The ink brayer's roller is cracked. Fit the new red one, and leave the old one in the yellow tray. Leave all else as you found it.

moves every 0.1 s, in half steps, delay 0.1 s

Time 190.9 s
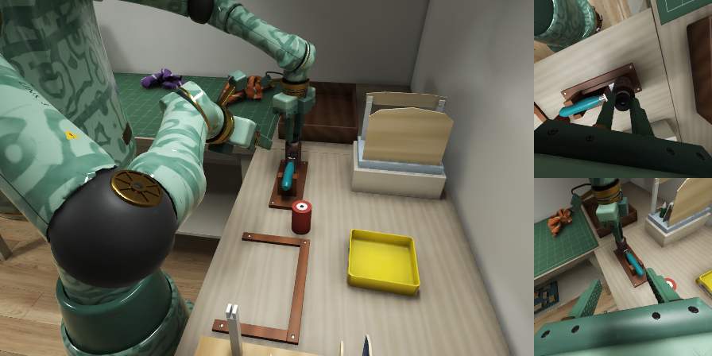C536 R489592412537562569588500453075e468548302 L514618460500600500571500571025e457540498

L500498500500466500494
L500498500500436500500
L498498499500412500500e504488502
L498498499500398500500
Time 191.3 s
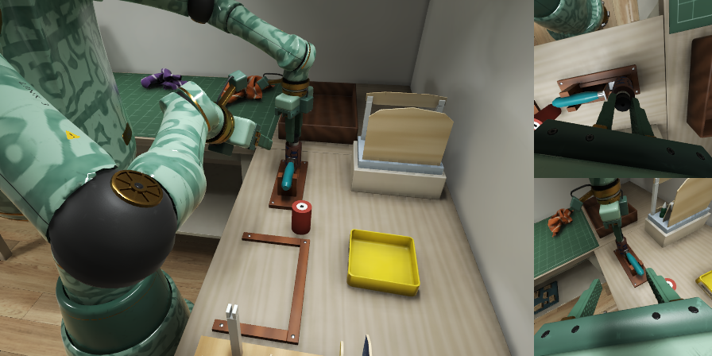C536 R489592412537562569588500453075e468548302 L514618460499600500543500590024e457539498

L499498502500392500500
L499498502500390500500
L500498500500390500500
L498498499500390500500e505486498
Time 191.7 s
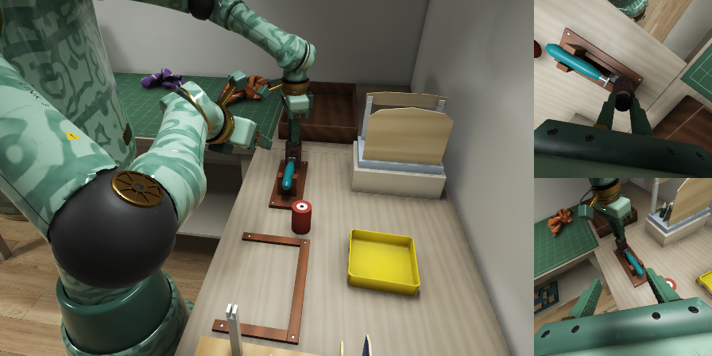C536 R489592412537562569588500453075e468548302 L514618460500600500464500593024e458537498

L498498499500390500500
L500498500500390500500
L500498500500390500500
L497498501500390500500e505484498
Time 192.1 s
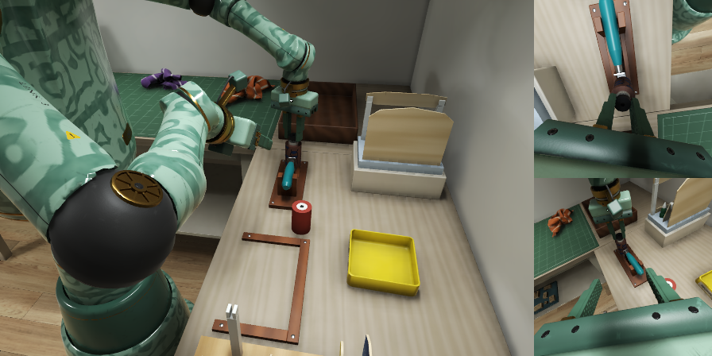C536 R489592412537562569588500453075e468548302 L514618460500600500406500535024e459535498

L497498501500390500500
L499498502500390500500
L499498502499390502500
L497498501499390502500e506484496
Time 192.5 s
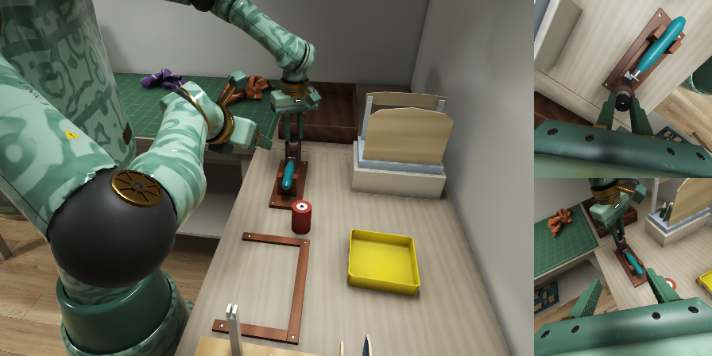C536 R489592412537562569588500453075e468548302 L514618460500600500411500454024e460532497

L498498499500390500500
L498498499500390500500
L498498499499388502500
L498500499499390502500
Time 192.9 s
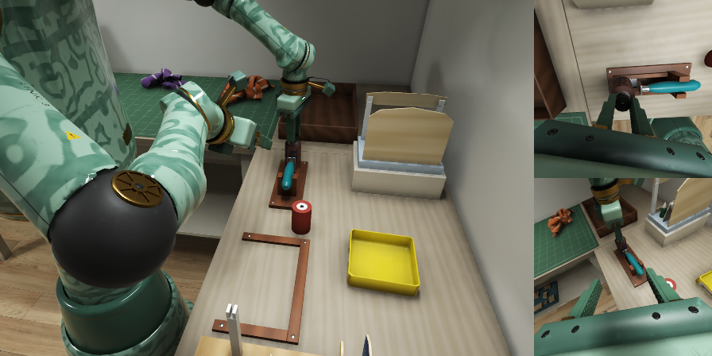C536 R489592412537562569588500453075e468548302 L514618460501600500474501403024e461529496

L498500499499390502500e506482492
L496498498500390500500
L496498498500390500500
L498500499499390502500
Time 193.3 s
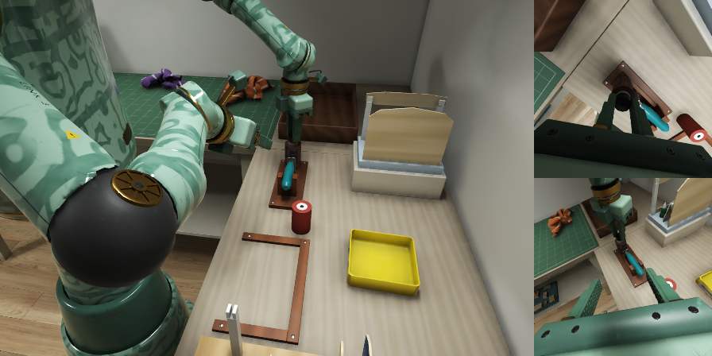C536 R489592412537562569588500453075e468548302 L514618460500600500555500416024e462526495

L498500499499390502500e504482491
L498498499500392500500
L498498499500404500500
L498500499500422500500
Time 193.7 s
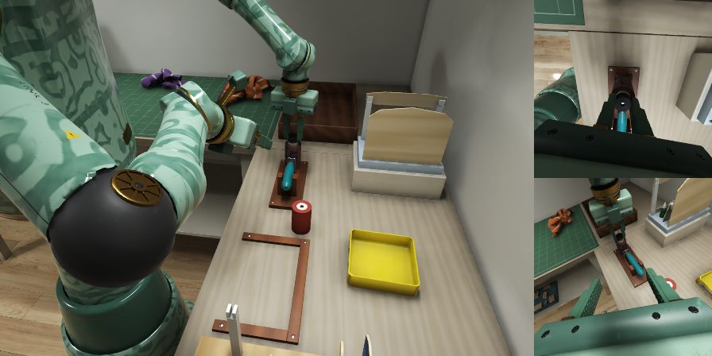C536 R489592412537562569588500453075e468548302 L514618460500600500598500483024e463522493

L500500500502454501500
hold
hold
hold
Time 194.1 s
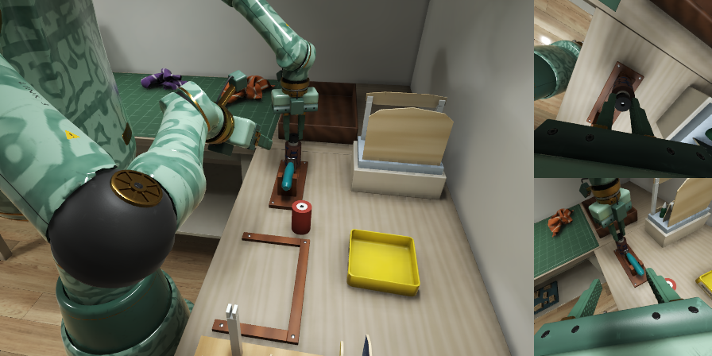C536 R489592412537562569588500453075e468548302 L514618460500600500599500511024e464522492

L497498501500500500511
hold
L500500500
hold
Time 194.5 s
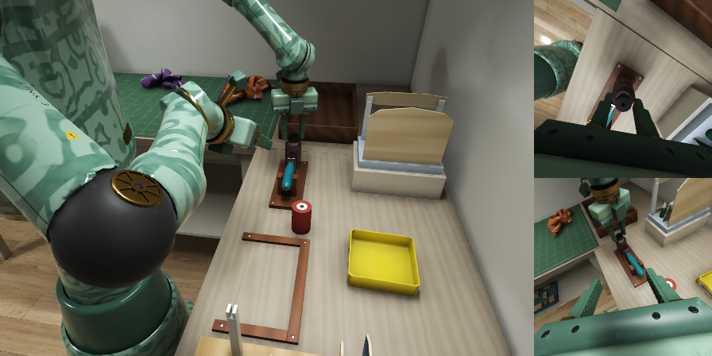C536 R489592412537562569588500453075e468548302 L514618460500600500599500511035e464522492

L500498500500518500500
L500498500500548500500e499504502
L498500499500578500500
L498500499500598500500
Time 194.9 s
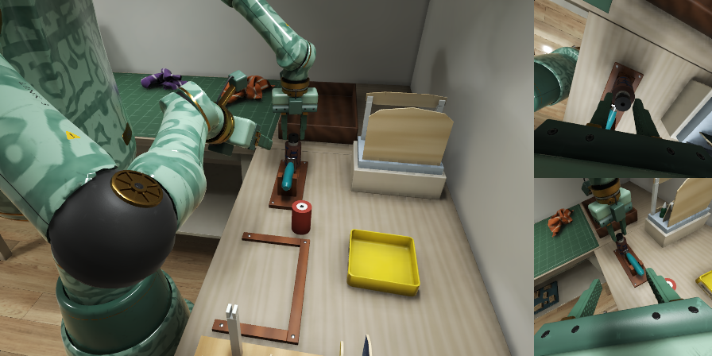C536 R489592412537562569588500453075e468548302 L514618460500600500599500486035e463523493

L499498502500606500500
L499498502501608498500e497512507
L500500500500610500500
L501500498500610500500
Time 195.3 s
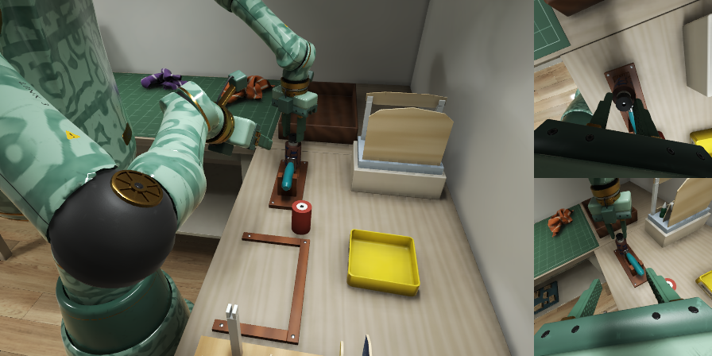C536 R489592412537562569588500453075e468548302 L514618460500600500559500419035e462526495

L498500499500610500500
L499498502500610500500
L499500502500610500500e496510505
L498500499500610500500
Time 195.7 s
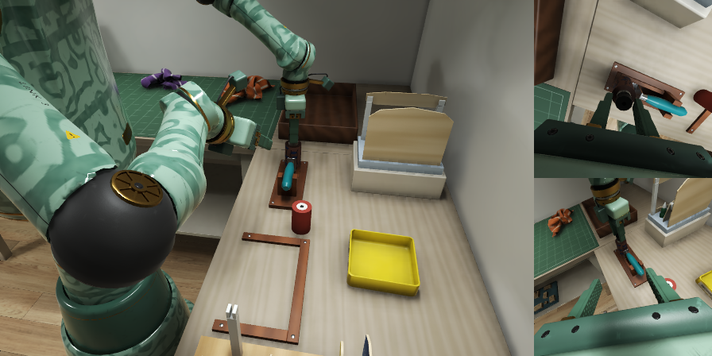C536 R489592412537562569588500453075e468548302 L514618460500600500479500402035e461530496

L498500499500610500500
L500500500500610500500
L500498500500608500500
L500498500501608498500e496506503
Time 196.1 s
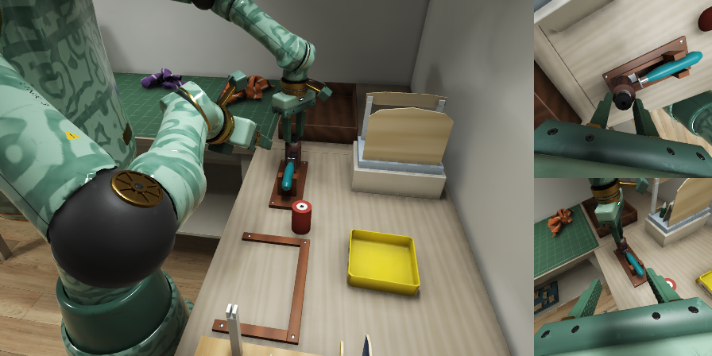C536 R489592412537562569588500453075e468548302 L514618460500600500413500450035e459533497

L500498500501610498500
L498500499500610500500
L498500499500610500500
L500498500500610500500
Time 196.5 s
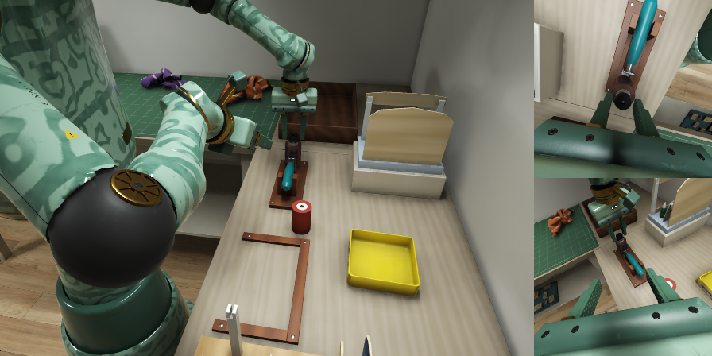C536 R489592412537562569588500453075e468548302 L514618460500600500405500531035e458535498

L500500500500610500500e497506501
L500500500500610500500
L500498500501610498500
L498500499501610498500
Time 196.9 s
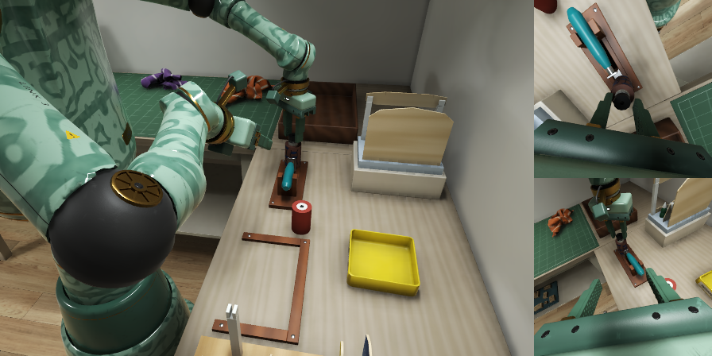C536 R489592412537562569588500453075e468548302 L514617460500600500459500591035e458537498

L498500499500610500500
L500498500500610500500e497504501
L500498500500602500500
L500500500500588500500
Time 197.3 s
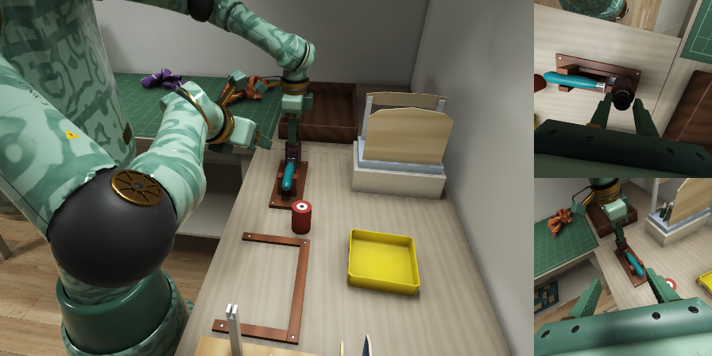C536 R489592412537562569588500453075e468548302 L514617460500600500540500592035e457539498

L498500499500562500500
L498500499500528500500
L499500502
hold
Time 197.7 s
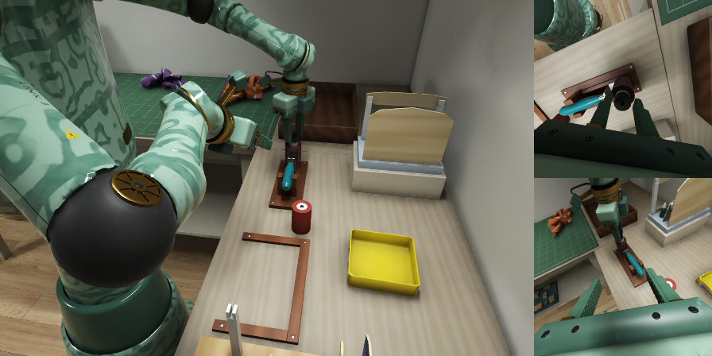C536 R489592412537562569588500453075e468548302 L514618460500600500570500571035e457540498

L500498500500500500485
hold
hold
hold
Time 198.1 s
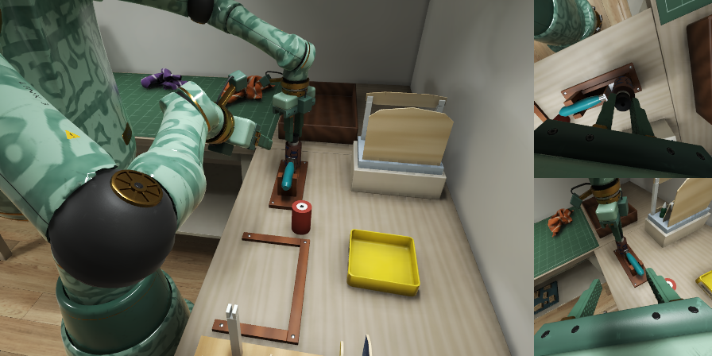C536 R489592412537562569588500453075e468548302 L514618460500600500571500571025e457540498

L500498500500482500500
L498498499500452500494
L498498499500422500500
L499498502500402500500e504488502
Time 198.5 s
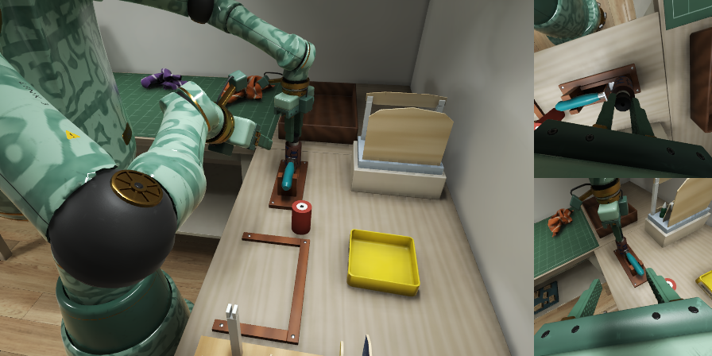C536 R489592412537562569588500453075e468548302 L514618460500600500551500586025e457540498

L499498502500394500500
L500498500500390500500
L498498499500390500500
L498498499498390499500e504486500
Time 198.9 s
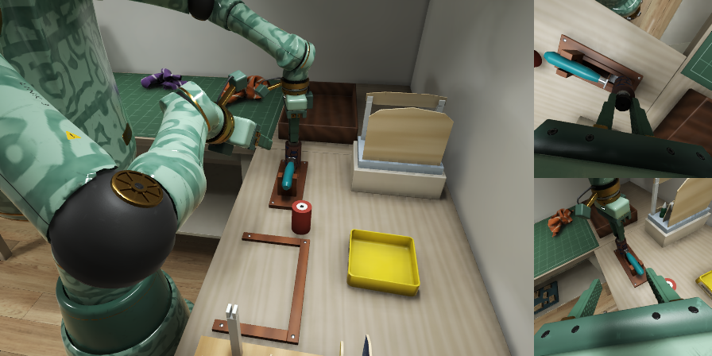C536 R489592412537562569588500453075e468548302 L514618460500600500473500596024e458538498

L498498499498390499500
L500498500499390502500
L500498500499390502500
L498498499500390500500e504486500
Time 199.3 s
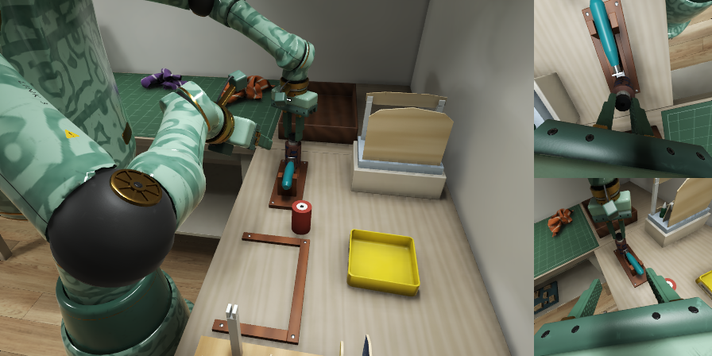C536 R489592412537562569588500453075e468548302 L514618460500600500410500545024e459535498

L498498499500390500500
L498498499500390500500
L498498499498390499500
L498498499498390499500e505484498
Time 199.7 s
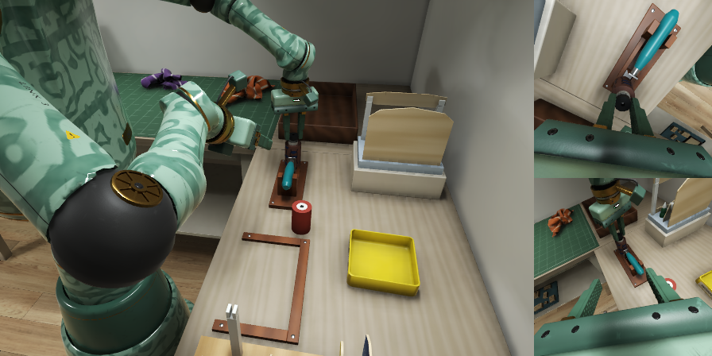C536 R489592412537562569588500453075e468548302 L514617460500600501407501463024e459533498

L500498500499390502500
L500498500499390502500
L498498499500390500500
L497498501500390500500e507482494
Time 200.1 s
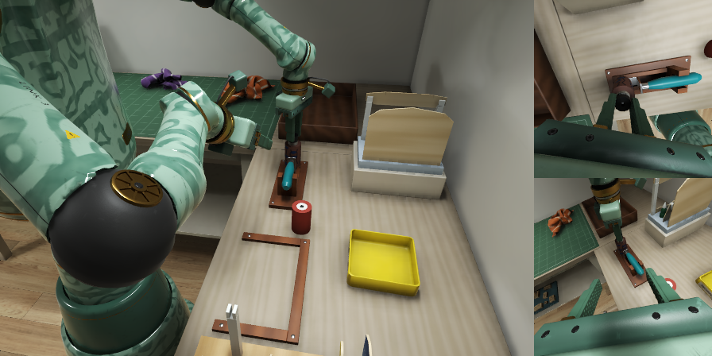C536 R489592412537562569588500453075e468548302 L514617460500600500465500406024e461530496

L497498501500390500500
L498498499500390500500
L498498499499390502500
L498498499499390502500e507482490
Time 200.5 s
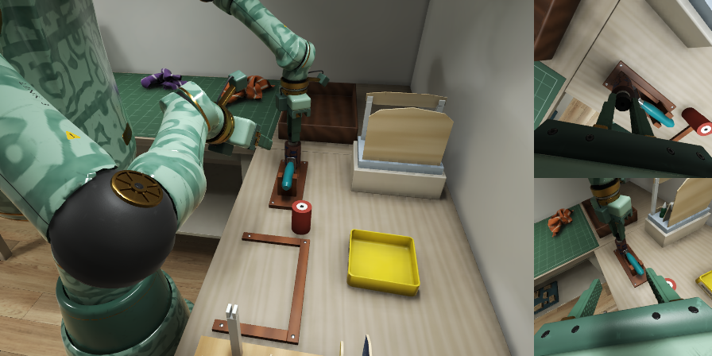C536 R489592412537562569588500453075e468548302 L514617460500600500546500411024e462526495

L498500499500390500500
L498498499500390500500
L498498499500398500500
L498500499502412501500
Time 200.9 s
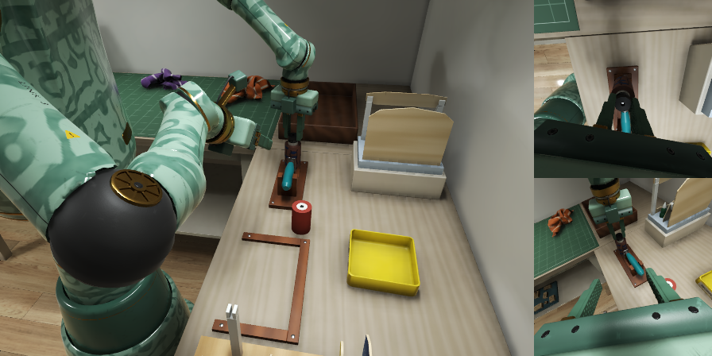C536 R489592412537562569588500453075e468548302 L514617460500600499597500474024e463523494

L498498499502438501500
L498498499500472500500
hold
hold
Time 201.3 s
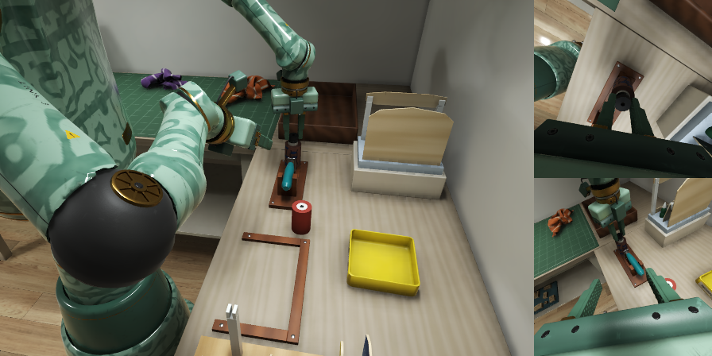C536 R489592412537562569588500453075e468548302 L514617460500600500599500510024e463522493

L499498502500500500511
Le504494495
hold
hold
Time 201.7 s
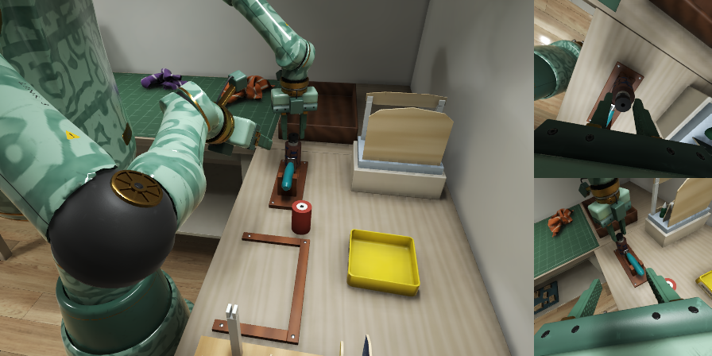C536 R489592412537562569588500453075e468548302 L514617460500600500599500511035e464521493

L498500499500518500500
L498500499500548500500
L500500500500576500500
L500498500500596500500
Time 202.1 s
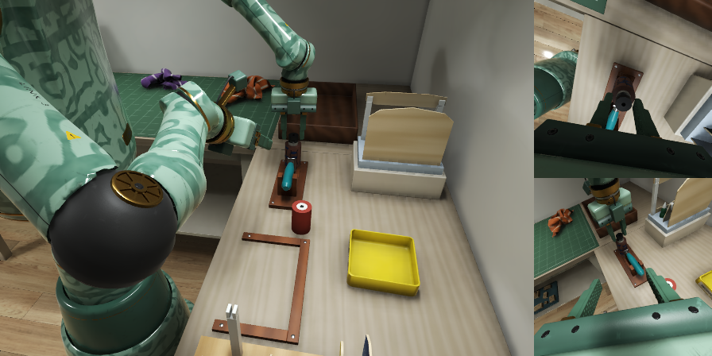C536 R489592412537562569588500453075e468548302 L514617460500600500597500477035e463523494

L500500500500606500500
L500500500501610498500e495514506
L497500501501610498500
L498498499500610500500
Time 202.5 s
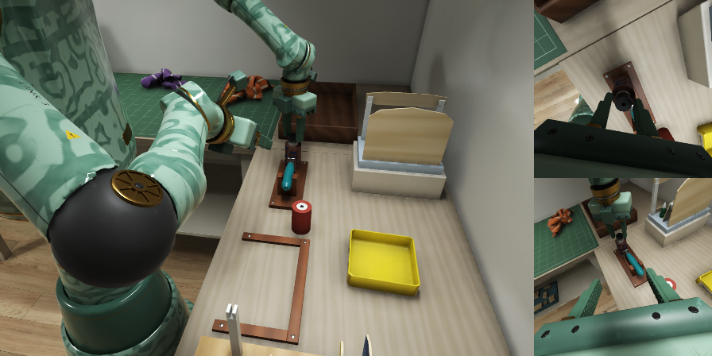C536 R489592412537562569588500453075e468548302 L514617460500600500550500413035e462526496

L500500500500610500500
L500498500500610500500
L500500500500610500500e496508503
L500500500501610498500
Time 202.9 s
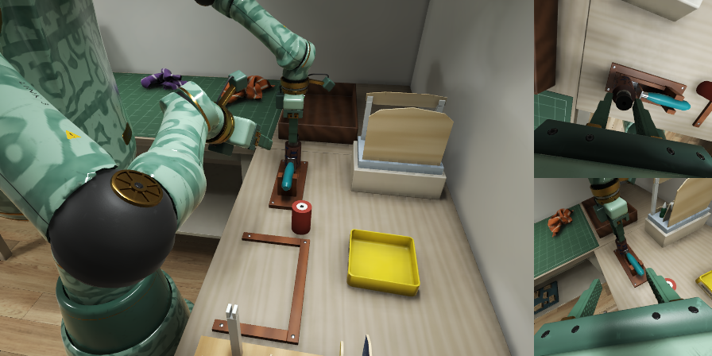C536 R489592412537562569588500453075e468548302 L514617460500600499469499405035e461530497

L500498500501610498500
L497498501500610500500
L499500502500608500500
L500500500501608498500e497510501
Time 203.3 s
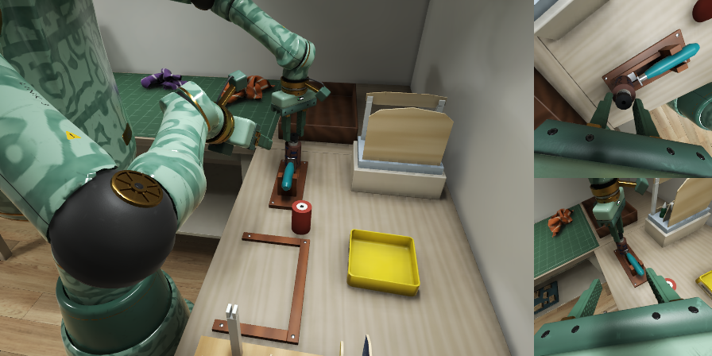C536 R489592412537562569588500453075e468548302 L514617460500600500409500459035e459533498

L501498498501610498500
L499498497500610500500
L497500501500610500500
L499500502501610498500e496508503
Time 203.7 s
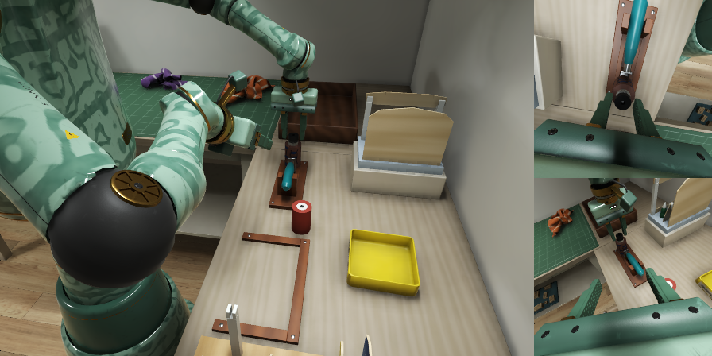C536 R489592412537562569588500453075e468548302 L514617460500600500409500540035e458536498

L498500499501610498500
L500500500500610500500
L500498500500610500500
L498500499501610498500e497506501
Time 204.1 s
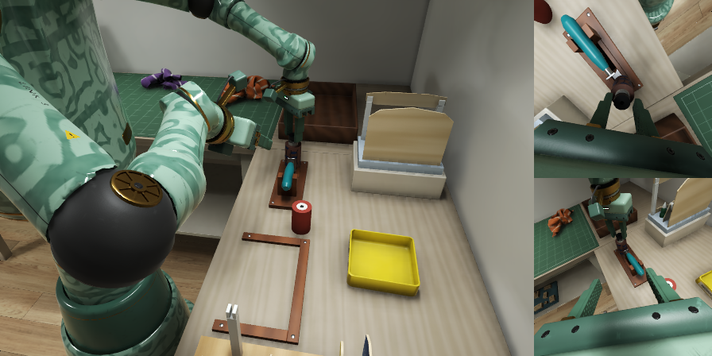C536 R489592412537562569588500453075e468548302 L514617460500600500469500595035e457538498

L498500499501610498500
L500498500500610500500
L500498500500602500500
L500500500500588500500
